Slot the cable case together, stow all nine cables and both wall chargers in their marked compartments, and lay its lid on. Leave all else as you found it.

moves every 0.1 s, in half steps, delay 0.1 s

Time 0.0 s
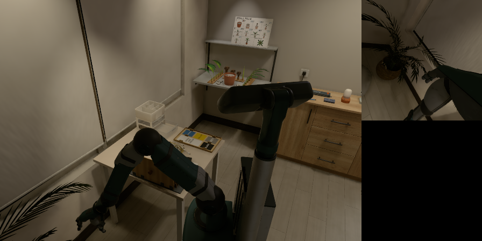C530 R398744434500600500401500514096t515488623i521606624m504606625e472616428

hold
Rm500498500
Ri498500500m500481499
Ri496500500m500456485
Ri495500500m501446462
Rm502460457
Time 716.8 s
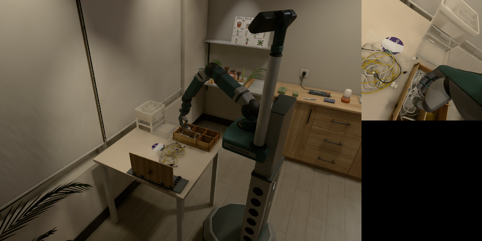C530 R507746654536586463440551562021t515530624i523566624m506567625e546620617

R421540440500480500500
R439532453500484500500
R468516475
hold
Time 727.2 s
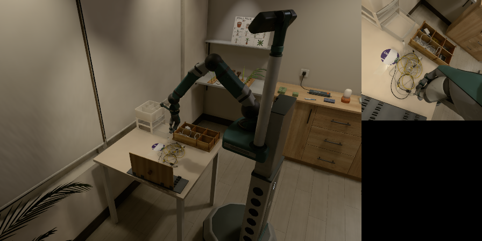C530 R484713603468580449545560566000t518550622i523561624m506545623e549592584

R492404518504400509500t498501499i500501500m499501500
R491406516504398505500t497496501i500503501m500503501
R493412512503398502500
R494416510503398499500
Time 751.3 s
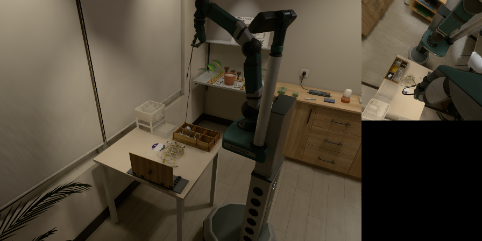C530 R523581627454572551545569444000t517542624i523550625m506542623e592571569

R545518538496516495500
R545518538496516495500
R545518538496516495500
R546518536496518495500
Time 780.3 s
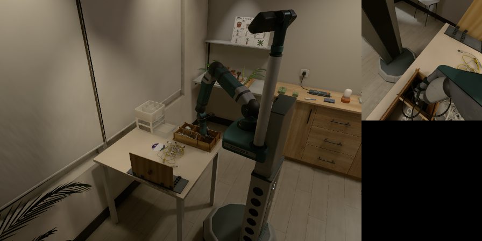C530 R554756644543584535469549419000t516544624i524550626m507547625e557618624

R497504505481404521500
R496512507477406519500
R495522509474414517500
R495538509471444506500
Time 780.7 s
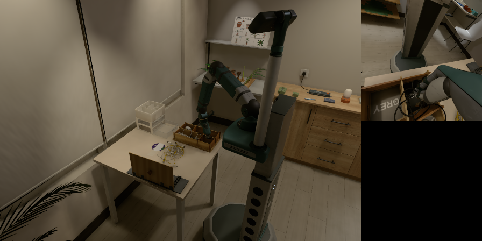C530 R552759645504593537523535409000t516544624i524550626m507547625e558617624

R494550506472476493500
R494560503472494484500
R494558503475498483500
R496536502485500489500
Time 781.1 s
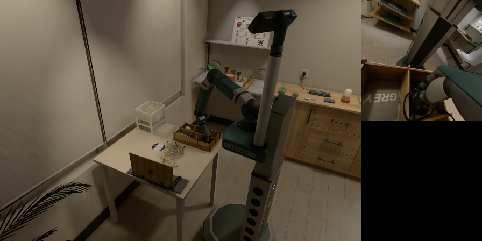C530 R551769646504598518540515410000t516544624i524550626m507547625e556631629

R500514500
R501500498500500500500
hold
hold
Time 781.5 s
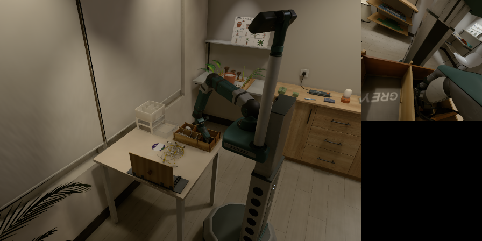C530 R551772645507599513541509409000t516544624i524550626m507547625e554639631

R499498502t501517493
R499494502t500509496i499496498m499498498
R499492502t499494499i500508500m500510500
R496492502t499483501i500515500m500516501
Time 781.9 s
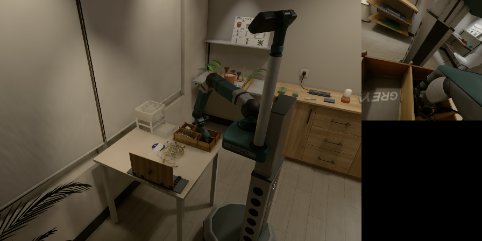C530 R551771646507599513541510409000t517545623i524552626m507549624e554638631

R496492502t498480501i500516500m500515501
R496490502t499486501m499512501
R497488501t500495500
R499486502t500498500i500501500
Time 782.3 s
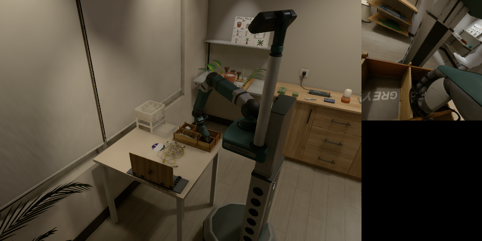C530 R550770646507599514541510409024t515527624i524567625m507566625e554637630

R497480501
R496474502
R496468507
R497462510
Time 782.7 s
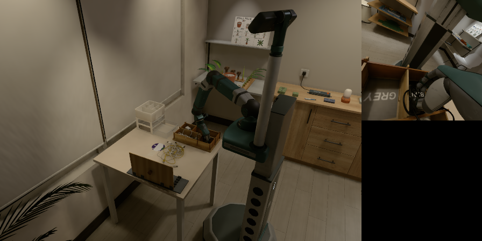C530 R550765647507599514541510409026t515526624i524567625m506568626e555634630

R498454515
R498454515500502500500t500501500
R499468509
hold
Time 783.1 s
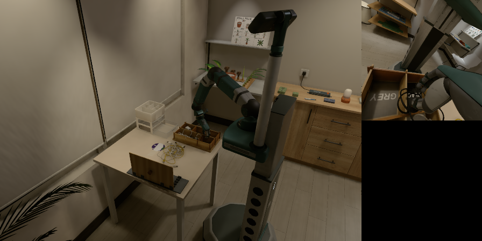C530 R549756650506599514540510409026t515526624i524567625m506568626e556627629

hold
hold
hold
R500460500
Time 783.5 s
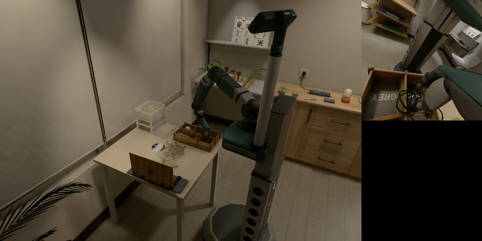C530 R549756650507599514540510409025t515527624i524567625m506568626e557626628

R502422501501504498500
R504412500514522492500
R509432496525546485500
R514460496534568478500
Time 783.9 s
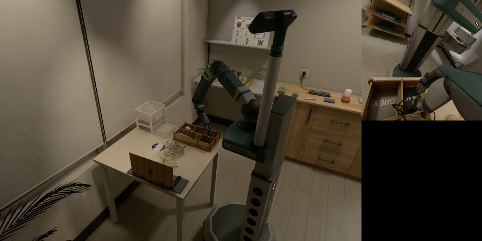C530 R550742650512598519531514406025t515527624i524567625m506568626e559616625

R515482497539584476500
R517496498541594477500
R518502501540598479500
R520504502536598482500
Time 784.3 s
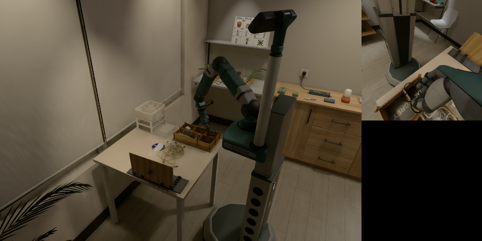C530 R555738649546584527471543415025t515527624i524567625m506568626e562608621

R520504505533598487500
R520502505532600489500
R522502506530602492500
R524502507528602496500
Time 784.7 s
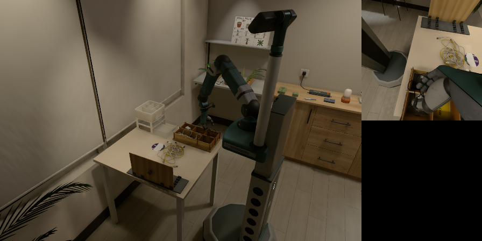C530 R559738649564576508434561456025t515527624i524567625m506568626e565606621

R525502508525602496500
R524500507523602500500
R524500507522602501500
R528500504520604505500
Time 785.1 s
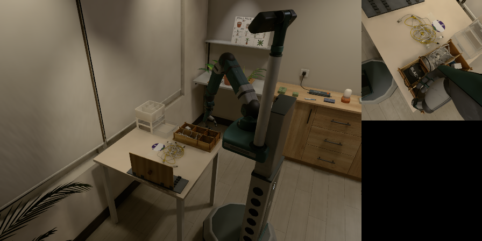C530 R564739650557577471429564529025t515527624i524567625m506568626e574602622

R529500505519604507500
R530498504518604508500
R527498502516596512500
R517500498511562509500
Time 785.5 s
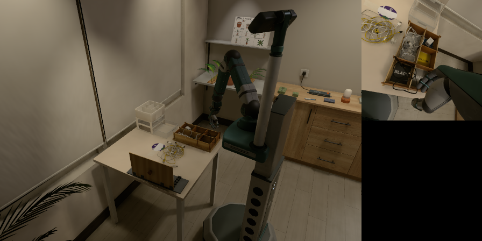C530 R568739650527584452461555574025t515527624i524567625m506568626e580599622

R507500500
R502500501500504500500
hold
hold
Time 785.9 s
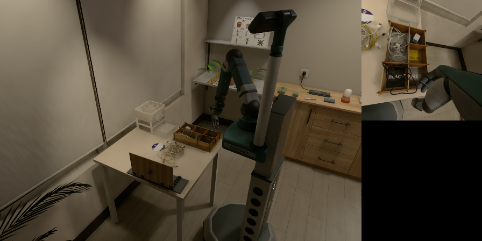C530 R569739650515586451474551582025t515527624i524567625m506568626e582597621

hold
hold
hold
hold
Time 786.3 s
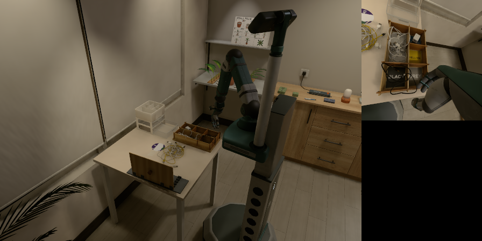C530 R569739650515586451474551582025t515527624i524567625m506568626e582597621

hold
hold
hold
hold
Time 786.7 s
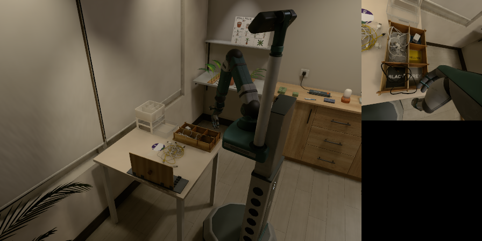C530 R569739650516586451474551582025t515527624i524567625m506568626e582597621

hold
hold
hold
hold
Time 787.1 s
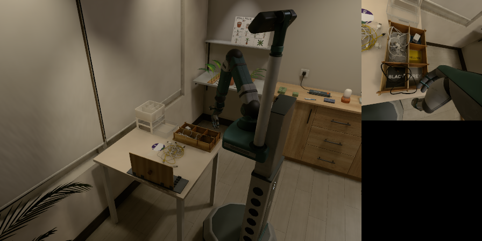C530 R569739650516586451474551582025t515527624i524567625m506568626e582597621

hold
hold
hold
hold
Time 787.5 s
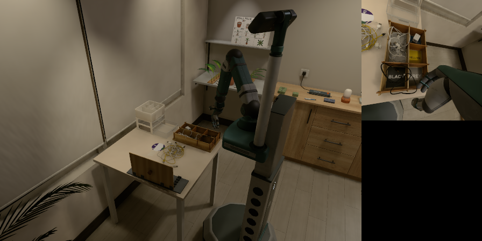C530 R569739650516586451474551582025t515527624i524567625m506568626e582597621

hold
R506502497496538502500t500502500i500498500m500497500
R514504496491576504500t500504499m500497499
R519504495488596505500t499500500i500499500m500499500
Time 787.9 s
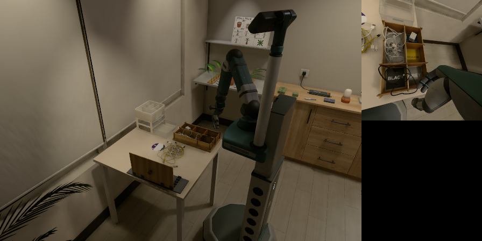C530 R570739649501584446495554584022t515529624i524566625m506565625e584597622

R519504495489598503500t500506499i499497499m500497499
R518504492490598501500t500498500i500499500m500501500
R516504488488598500500t501504499i500497499m500498499
R516504488489596498500t500498501i500501501m500501501
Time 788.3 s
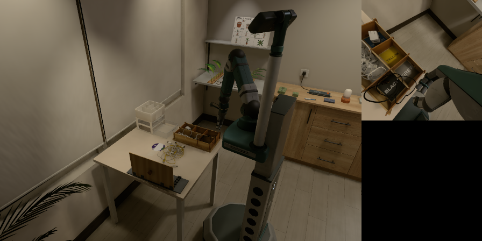C530 R572740648463580453548560564019t515530623i524564625m506565625e587598623

R514504487490596497500
R513504486490596494500
R513506486489598491500
R511508485490598490500
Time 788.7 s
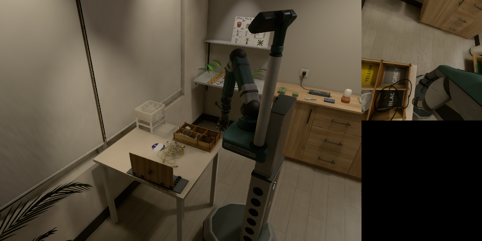C530 R574741646443580481579560514021t515529624i523565626m506565626e588597623

R506508485491596488500
R502512485492596486500
R499522490493590484500
R492538498494562487500
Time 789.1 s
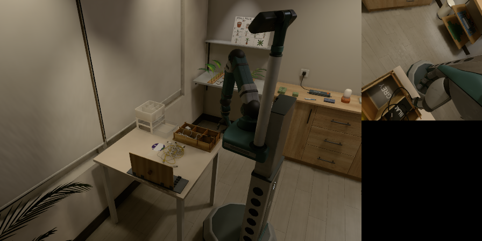C530 R576744645449585514574552457021t515529624i523565626m506565626e585599624

R486550504497530494500
R489536503
R496514500
R500500500500500500500
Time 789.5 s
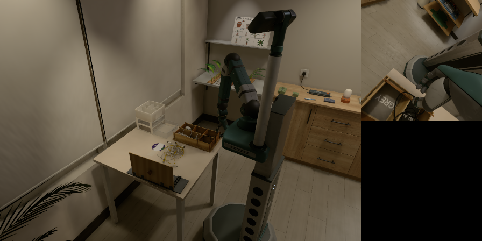C530 R574751645454587519569549447021t515529624i523565626m506565626e582605628

R500500500
hold
R500502500
R496516502500498500500
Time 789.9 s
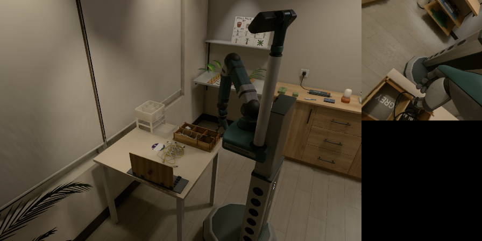C530 R574751645454587519569549447021t515529624i523565626m506565626e582605628

R491530504
R488534505500496500500
R488528505500496500500
R492516502
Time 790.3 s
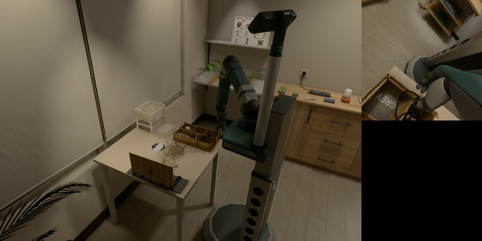C530 R572757646454587518570549448021t515529624i523565626m506565626e580610630

R497506501
hold
hold
Rt500506500i500493500m500494500
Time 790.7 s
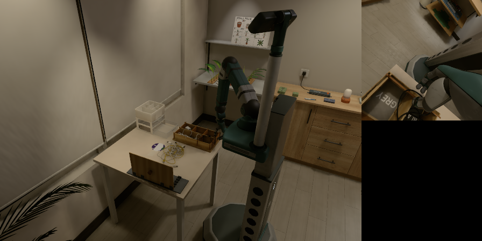C530 R571758646454587518571548448021t515529624i523565626m506565626e579612631

hold
Rt500505500i500493499m500494499
Rt500505500i500493499m500494499
Rt500505500i500494500m500494500
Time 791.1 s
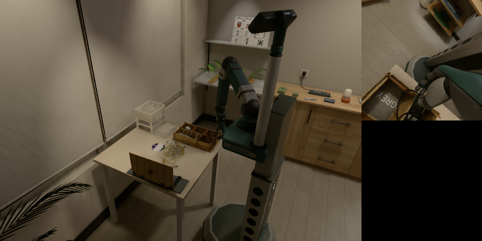C530 R571758646454587518571548448008t515535625i524557626m506559625e579612631

Rt500505500i500495500
Rt500505500i500494499m500495500
Rt500505500i500494499m500495500
Rt500506500m500494500
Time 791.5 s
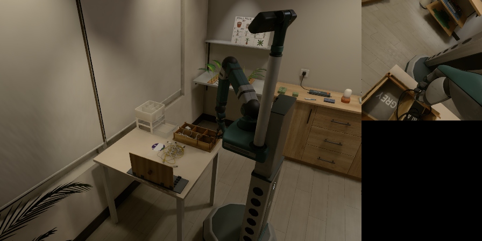C530 R571758646454587518571548448000t515540625i524551625m506552626e579612631

Rt500506499m500495499
Rt500506498m500497498
Rt501513495i498494497m499494496
Rt501520492i497491496m499491495
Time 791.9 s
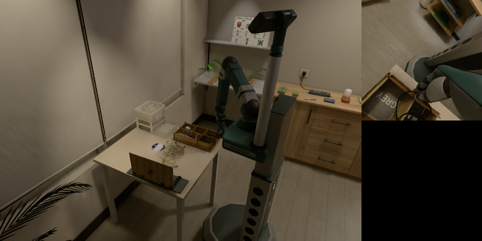C530 R571758646454587518571548448000t516541625i525549625m507549626e579612631

Rt501521491i496491496m499491495
R500496500
R500492500
R500488500
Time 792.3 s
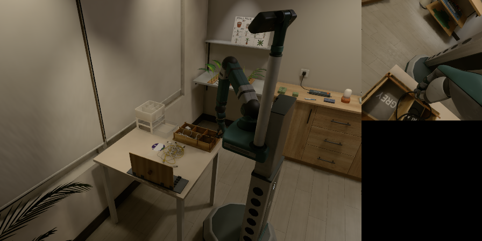C530 R571757646454587518571548448000t516544624i523550625m507547624e579611631

R500482500
R500484500i498489496
hold
R500498500
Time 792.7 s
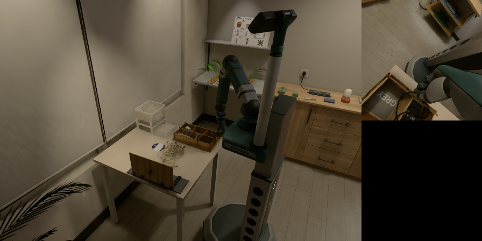C530 R571755646454587518571549448000t516544624i525549625m507547624e579609630

hold
hold
R488478497508500502500
R474460494516500505500
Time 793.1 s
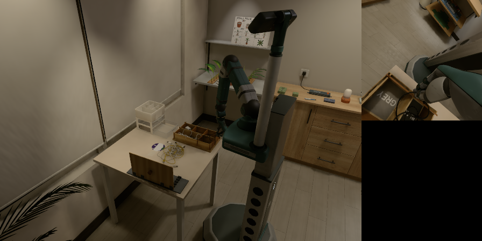C530 R571754646454587518570549448000t516544624i525548625m507547624e579609629

R461462491514504504500
R456480493505508499500
R451504497494512494500
R448522498485516489500
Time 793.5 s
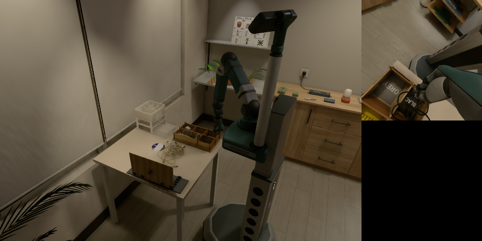C530 R562748645455585526568552448000t516544624i525548625m507547624e573603623

R447532495481516484500
R449534496482516483500
R457540498482514480500
R467546501478512478500
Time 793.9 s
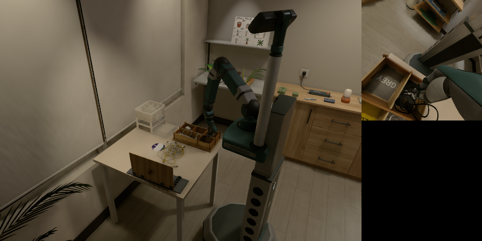C530 R552755644467592520567538436000t516545624i525548625m507547624e564610624

R479554504475506479500
R490558506473502479500
R499560506472500481500
R499556506473500482500
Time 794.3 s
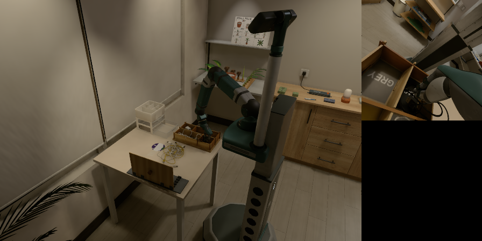C530 R549766644482598504568515428000t516545624i525548625m507547624e557627628

R500538504481500489500
hold
Rt501518493
R501498498502500501500
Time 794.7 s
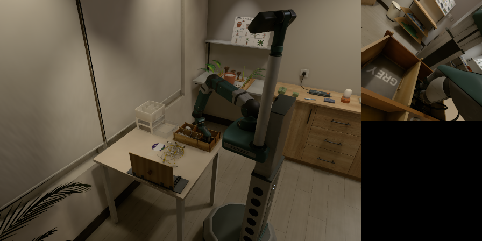C530 R549772644489599493569502427000t516545624i525548625m507547624e555641632

hold
hold
hold
hold
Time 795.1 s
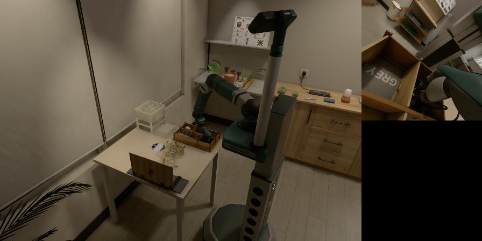C530 R549772644489599493569503427000t516545624i525549625m507547624e555640632

hold
hold
hold
hold
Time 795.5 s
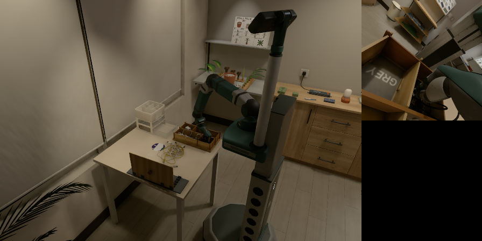C530 R549772644489599493569503427000t516545624i525549625m507547624e555640632

hold
hold
hold
hold
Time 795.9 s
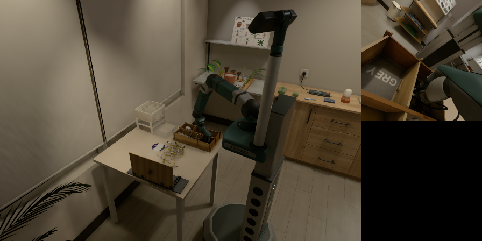C530 R549772644489599493569503427000t516545624i525549625m507547624e555640632

hold
hold
R499498502t500515494i496493497m499496497
R499496502t500501498i498502500m500506500
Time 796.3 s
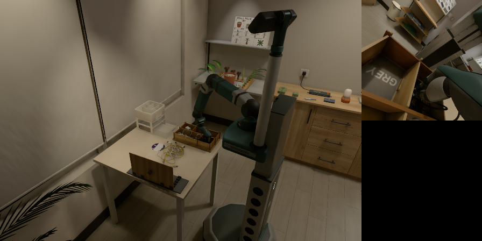C530 R549772644489599493569503427000t516545624i525549625m507547624e555640632

R500494500t499487500i499515501m500516502
R500492500t500484500i500517500m501518502
R500490500t499478501i500519499m500513501
R500490500t499482500i500510499m500509500
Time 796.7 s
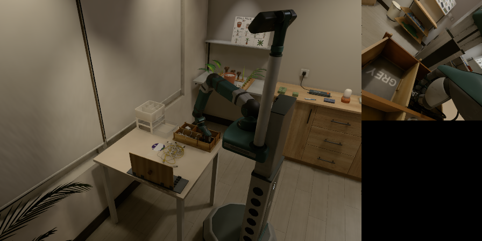C530 R549771644489599493569503427014t516534624i524562626m507562625e555639632

R500490500t499487499
R500486500
R501480498t500499500
R501472498t500503501
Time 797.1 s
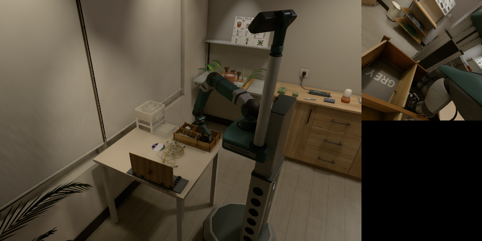C530 R549768644489599493569503427036t515519623i524569625m507569625e555636631

R496466502t500505501
R490462510t500505500
R486458515500498500500
R487454514t500502500
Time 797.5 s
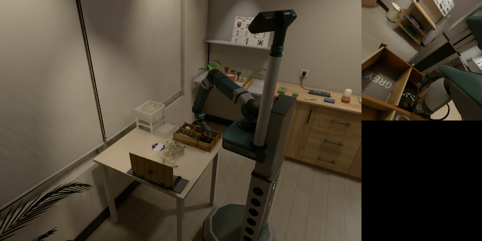C530 R548761645489599494569503428031t515523624i524569625m507569625e556632630

R491468508
hold
hold
hold
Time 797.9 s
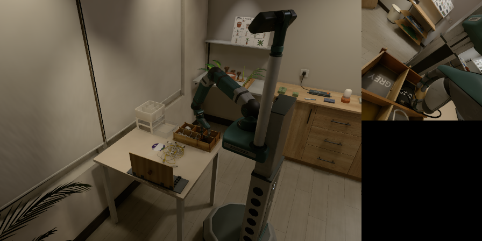C530 R546756646489599493569503428029t515525624i524569625m507569625e556628629

hold
R500460500
R502424501499498502500
R511412502498484515500
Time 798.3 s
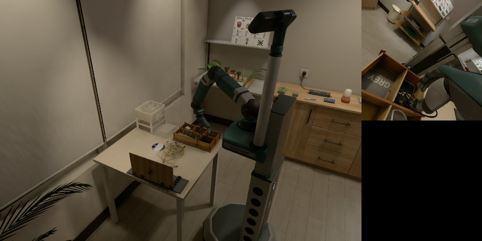C530 R546751647489599493569503428029t515525624i524569625m507569625e557626628

R520428502495466532500
R529456505493444547500
R534484508496428555500
R535498507499418557500
